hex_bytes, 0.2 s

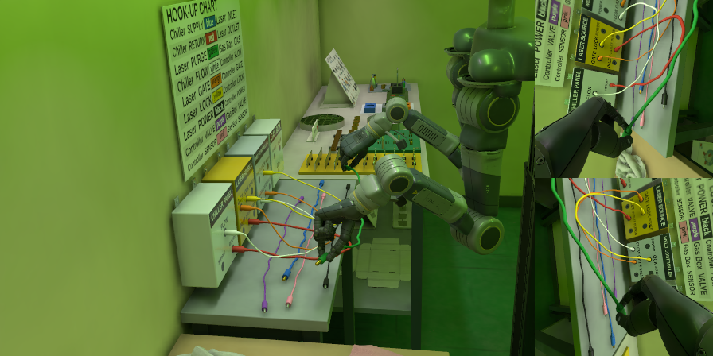R 210 600 1705, -21 85 49, -92 0 -39, 2, tips 14 36 123, 17 60 125, 6 45 62, -10 43 55, -22 42 50. L 86 606 1144, -38 85 -37, 69 -1 -72, 3, tips 14 -34 124, 17 -59 126, 7 -45 63, -10 -43 56, -22 -42 51. Base. Camera 730, -3 34 94, 100 8 0

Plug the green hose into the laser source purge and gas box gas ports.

8C36646FD73A87E698FF180080080080080080080080080080080080080080080091A95C6D28D886C998FFF800800800800800800800800800800800800800800800800800800
